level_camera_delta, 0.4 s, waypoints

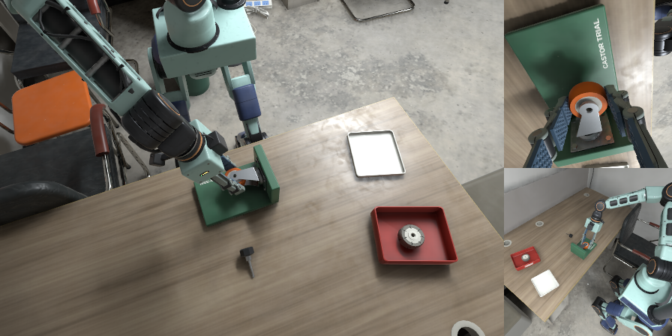R -73 627 312, 33 94 12, -33 0 94, 48. Base. Camera 693, -4 88 47, 100 5 0

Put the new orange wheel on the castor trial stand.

R500500500500500500517 B500500500
